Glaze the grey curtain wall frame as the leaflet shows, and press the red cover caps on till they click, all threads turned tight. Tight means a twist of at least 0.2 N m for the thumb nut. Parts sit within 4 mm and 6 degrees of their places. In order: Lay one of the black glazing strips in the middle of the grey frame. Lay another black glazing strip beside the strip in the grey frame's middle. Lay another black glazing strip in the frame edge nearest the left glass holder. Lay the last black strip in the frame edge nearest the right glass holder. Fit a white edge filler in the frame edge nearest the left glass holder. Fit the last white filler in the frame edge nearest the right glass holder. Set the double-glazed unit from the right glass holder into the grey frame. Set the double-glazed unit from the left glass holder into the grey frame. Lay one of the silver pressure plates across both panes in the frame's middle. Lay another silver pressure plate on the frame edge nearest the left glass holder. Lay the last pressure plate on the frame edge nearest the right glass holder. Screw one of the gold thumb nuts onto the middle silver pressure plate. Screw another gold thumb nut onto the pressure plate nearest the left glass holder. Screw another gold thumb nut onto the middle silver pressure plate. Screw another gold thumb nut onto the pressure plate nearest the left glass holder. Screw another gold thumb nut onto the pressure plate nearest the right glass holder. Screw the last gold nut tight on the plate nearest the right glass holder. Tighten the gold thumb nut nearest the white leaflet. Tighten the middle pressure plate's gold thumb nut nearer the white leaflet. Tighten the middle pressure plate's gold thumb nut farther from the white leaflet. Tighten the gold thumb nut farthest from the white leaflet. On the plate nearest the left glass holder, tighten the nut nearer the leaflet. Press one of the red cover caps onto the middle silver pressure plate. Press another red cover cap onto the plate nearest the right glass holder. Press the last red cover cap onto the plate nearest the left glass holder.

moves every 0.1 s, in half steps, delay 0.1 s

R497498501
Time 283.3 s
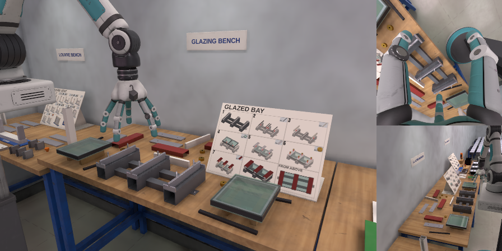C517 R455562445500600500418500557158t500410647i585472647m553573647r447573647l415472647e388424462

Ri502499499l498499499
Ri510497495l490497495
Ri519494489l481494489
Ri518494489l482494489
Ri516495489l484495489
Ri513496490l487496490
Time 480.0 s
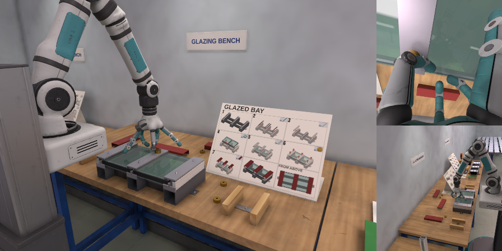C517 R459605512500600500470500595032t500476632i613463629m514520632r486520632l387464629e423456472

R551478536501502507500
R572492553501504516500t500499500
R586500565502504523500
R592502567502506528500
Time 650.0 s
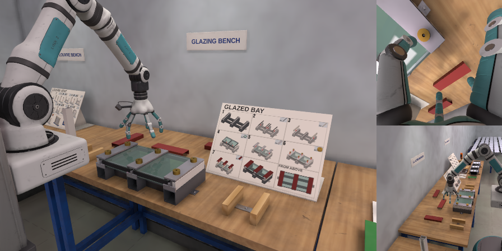C517 R449594536500600499565501576140t500422647i612463629m546563647r454563647l390465632e415466466

R592534566503486499500t500505500m494491500r507491500
R580558555501488498500t500506500m493491500r507491500
R563574544501490498500t500506500m493491500r506491500
R539574526503492499500t500507500m493491500r507491500
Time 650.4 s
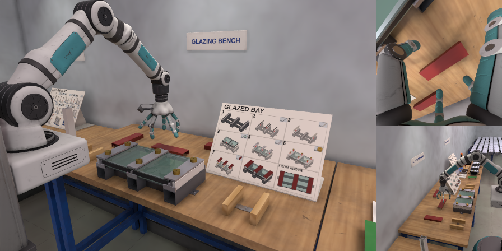C517 R469602550500600499557501582118t500430647i612463629m539553647r462553647l390465632e427481478

R517560511503494499500t500508500m493491500r507491500
R504532502t500508500m493491500r507491500
R499510497t500509500m493490500r507490500
Rt500508500m497496500r503496500
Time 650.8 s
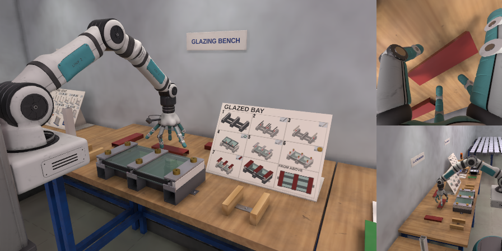C517 R474615554500600500553501584095t500439647i612463629m531543647r469543647l390465632e431492483

Rt500509500m497495500r503495500
Rt500509500
Rt500503500m499498500r501498500
R499498497t500508498i498501502m495493498r505493498l499499499
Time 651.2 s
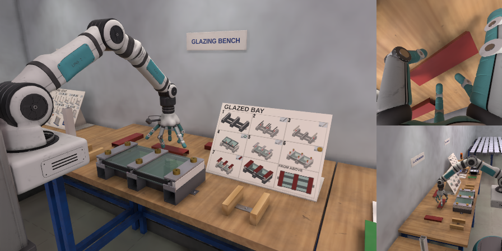C517 R474615554500600500554500584078t500449647i612463629m527537647r473537647l390465632e431492483

Rt500502500i501500500m500500499r500499500l497499497
Rt500502500m499500500r500499500
R499498497t500509498i498501502m496495498r504495498l499500499
Rt500501500i499500500m501502501r499502500l498499498
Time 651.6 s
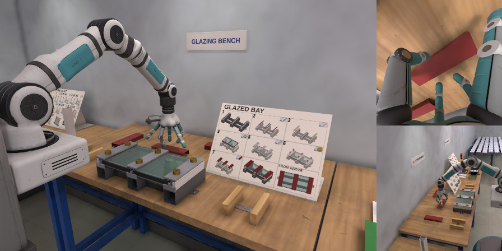C517 R474615554500600500554500584071t500454647i613463629m525534646r475534647l389464631e431492483

Rt500501500i502499498l497499497
R501508498m503504501
R500528500i503499497l498499498
R502542501
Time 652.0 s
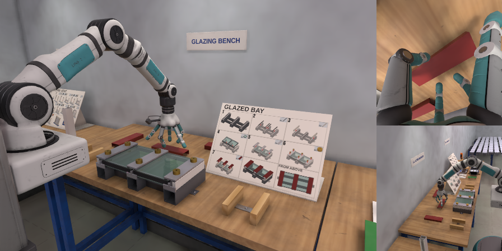C517 R474616554500600500554500584070t500456646i611464631m525535647r475535646l388464630e431492483

R500544500
R501532498i501500499
hold
hold
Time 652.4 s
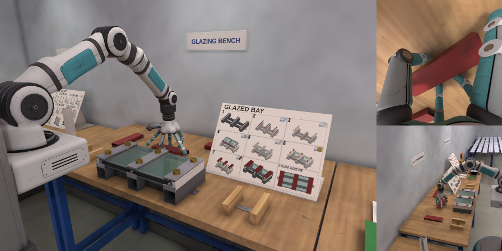C517 R474624555500600500554500584071t500456646i612464630m526536646r474535646l387463629e433498486

hold
R501500498
Rt500504496m498497496r502497496
R499502497t500505494m497496494r503496494
R499504497t500505494m497496494
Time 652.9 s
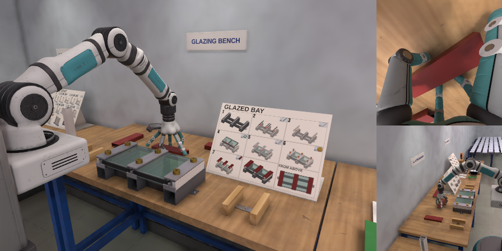C517 R474625555500600500554500584070t500457646i613464629m525535646r475535646l387463629e433498486

Rt500504495m498497494r503497494
Rt500505494m498496494r503497494
Rm497496494r503496494
Rt500503500m499499500r500499500
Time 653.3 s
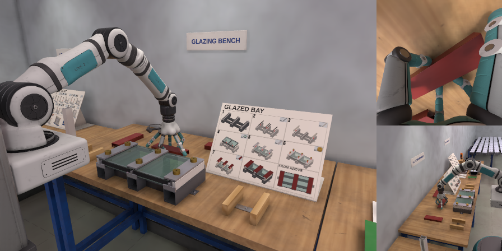C517 R474626555500600500554500584058t500462639i613464629m522530638r479530638l387463629e433499486

Rt500506501i496501504m497496501r502496501l503501502
Rt500511498i494502505m495493500r504493500l506502505
R501486498t500512496m494491497r506491497l506502505
R502464496t500513493i494502505m494490495r506490495l506502505
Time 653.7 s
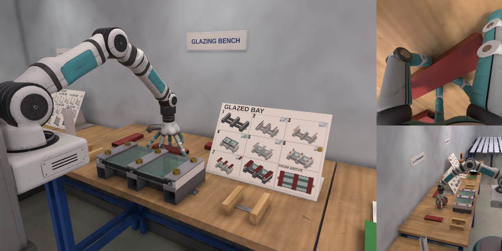C517 R474626555500600500554500584056t500464640i610464631m521530638r479530638l390464632e433499486

R502438496500508500500i494502505l506502505
R499412497500520500500i494502505m495491495r505491495l506502505
R499398488500536500500i494502504l506502505
R496396471500548500500i494502504m496491495
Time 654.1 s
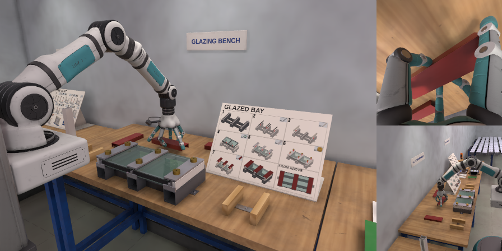C517 R474614554500600500559500581055t500464639i605466636m520529638r480529638l394465635e431492483

R494410444499558502500
R492434416499566502500i494502504
R492458395500570500500
R489476387500572500500
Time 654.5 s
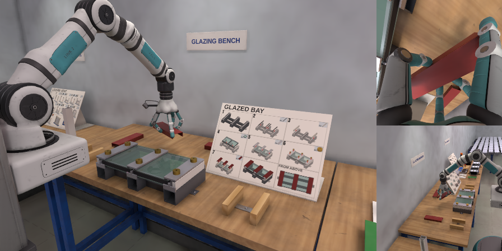C517 R473596544500600500587500550055t500464639i604466636m520529637r480529638l394465635e427476472

R488486385499572502500
R488492385497572501500
R487496386498570499500i494502504r503490496
R487500386500566500500
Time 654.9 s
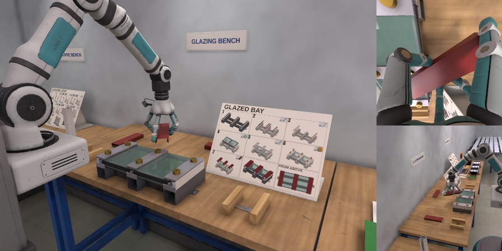C517 R470592520500600500600500498055t500464639i604466636m520529637r480529638l394465635e423464458

R489500387499560502500
R489502392497550501500
R490504408498536499500t500513493i493502504m497490496
R493508429500522500500
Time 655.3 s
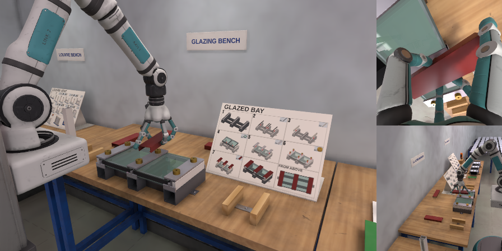C517 R468593496500600500589500455055t500464639i604467636m520529637r480529638l394465635e419456446

R495506455500510500500
hold
R500498496
hold
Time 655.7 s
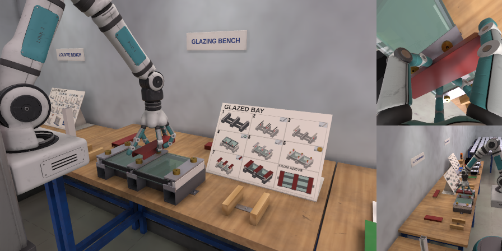C517 R467594486500600501584500446055t500464639i603467636m520529637r480529638l394465635e417455441

hold
R482508500497500501500t500518489m495486494r506486493
R465520503t500519488m494485493r506485493
R463532502
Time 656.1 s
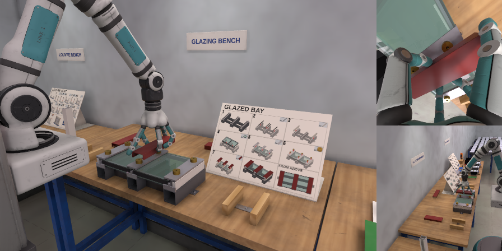C517 R466595486500600499584500446055t500464639i603467636m520529637r480529638l394465635e417455442

R473536500500498500500t500519488
R487528498
R496518498
R501512498
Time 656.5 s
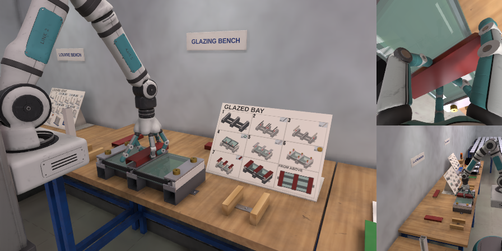C517 R460602487500600499585499447054t500465639i603467636m520529637r480529638l394465635e418456445

R501512498
R499516497
R499520497
R500522496
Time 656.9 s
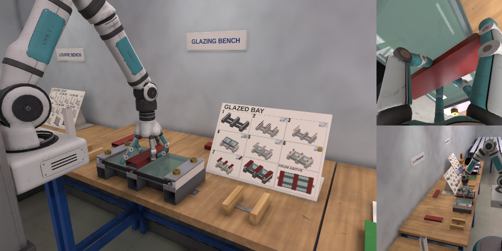C517 R460604487499600498584500446054t500465638i604467636m520529637r480529638l393464634e420457447

R500528496t500517491m491486492r509486492
hold
Ri494502504l506504505
R500514496
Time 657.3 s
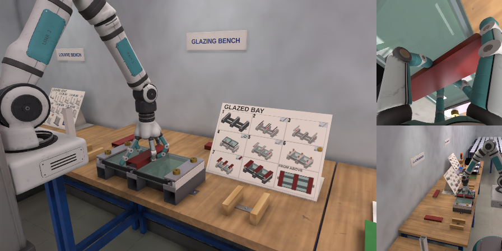C517 R460605487500600499584500446053t500466636i604467635m518530636r482530637l392463633e421458448

R500504496
R500498496
R500494496
R503494495t500516493i494501504l506504505
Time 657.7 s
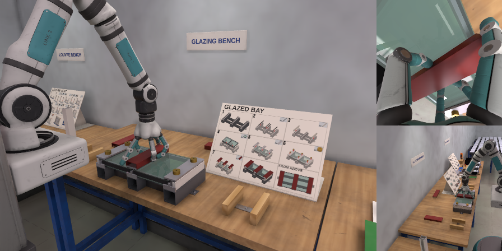C517 R460605487499600499584500446053t500466636i604467635m517530636r483530637l394463634e420458447

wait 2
R502498496t500513494i496501503m495489495r505489495l504503503
Rt500505498i499500501m498496498r502496498l501501501
Rt500499500i500501500m500500501r500500501l499500500
Rt500499501i499500500m500501501r500501501
R502496496m501501502r499501502
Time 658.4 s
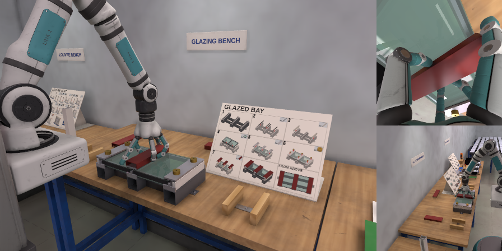C517 R460605487500600499584500446055t500464637i605467635m517531637r483531638l393462634e420458447

R500492496t500500501i499500501m501501502r499501502l499500500
R502476496t500498503m502502504r498502504l500501500
R503456499500496500500t500493508m505504507r495504507l496501497
R513440511500486500500t500492509i504498497m506504507r495503506
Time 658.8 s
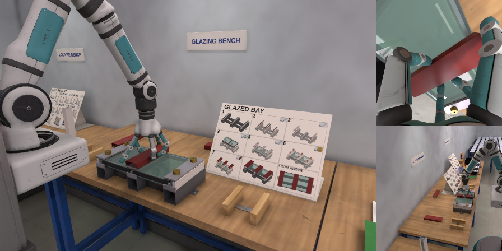C517 R460601487500600499585500447060t500462640i605466635m519533641r481533641l393463634e419457446

R524434528500472500500i505498496m505502505r495502504l496500497
R542452550500458500500t500499502i505498496m503500502l497500497
R556476563500450500500t500501499i504499497
R552494557500460500500i503499498l499501499
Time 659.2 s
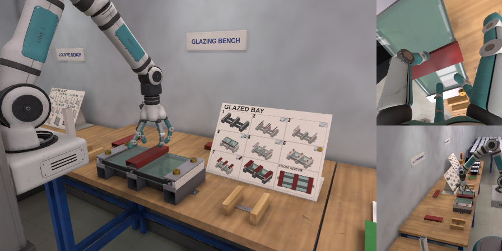C517 R466590495500600499595499468072t500455648i609465632m525536647r475536646l389463631e416455443

R538498541502476501500i503499498r499500500
R519498520502488501500l498500498
hold
hold
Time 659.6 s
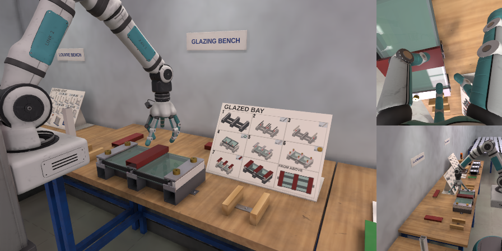C517 R473590503500600499599500485071t500456647i613463629m525536647r475536646l392465634e421459449

Rl498499498
B501499500
Rl497499497 B507493500
B517483500
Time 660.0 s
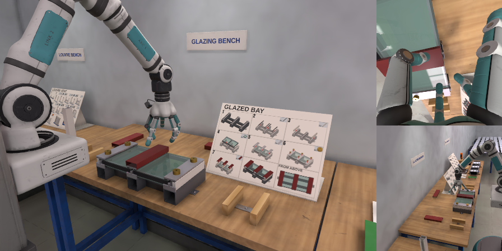C517 R474590503500600499599500484072t500456647i613464629m525536647r475536646l393465635e421459449

B528472500
B534465500
B535463500
B531468500
